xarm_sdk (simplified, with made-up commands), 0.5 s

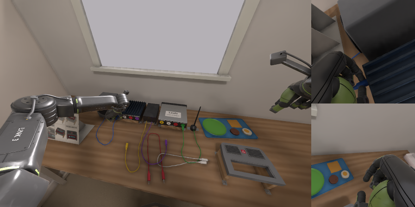R 459 -342 1035, 17 4 -98, 71 -70 10, 10, tips 17 29 107, 17 65 108, 6 43 74, -10 40 66, -22 39 59. L 539 370 757, 18 -4 -98, 4 -100 5, 0, tips 14 -35 106, 19 -55 109, 7 -45 63, -10 -43 56, -22 -41 51. Base. Head 11 38. Camera 101 17 1273, 78 15 -61, 19 -98 0
right.set_servo_cartesian([458.9, -342.0, 1035.2, 174.4, -8.3, 46.4])
right.set_gripper_position(87)
right.move_thumb(17.2, 29.3, 106.6)
right.move_index(17.5, 64.9, 107.9)
right.move_middle(6.4, 43.3, 73.7)
right.move_ring(-10.1, 40.1, 65.9)
right.move_little(-21.7, 38.9, 59.2)
left.set_servo_cartesian([539.2, 370.3, 756.8, 177.3, -10.5, 2.9])
left.set_gripper_position(1)
left.move_thumb(13.6, -34.8, 105.9)
left.move_index(18.5, -54.9, 108.9)
left.move_middle(6.5, -45.0, 62.6)
left.move_ring(-10.4, -42.6, 55.7)
left.move_little(-21.8, -41.5, 50.7)
base.move(0.0, 0.0, 0.0)
head.move(11.2, 37.9)

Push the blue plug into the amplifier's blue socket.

right.set_servo_cartesian([462.1, -341.7, 1033.8, 174.5, -8.2, 46.4])
right.move_thumb(17.2, 29.2, 106.6)
right.move_index(17.4, 64.3, 108.3)
right.move_middle(6.3, 43.4, 73.3)
right.move_ring(-10.1, 40.1, 65.8)
right.move_little(-21.2, 39.2, 59.4)
left.set_servo_cartesian([537.8, 370.7, 757.3, 177.0, -10.8, 2.4])
left.set_gripper_position(2)
left.move_thumb(20.6, -53.7, 93.4)
left.move_index(24.7, -31.2, 90.6)
left.move_middle(6.5, -45.0, 62.7)
left.move_ring(-10.6, -42.9, 55.5)
left.move_little(-21.1, -40.6, 50.7)
base.move(0.7, 0.0, -0.1)
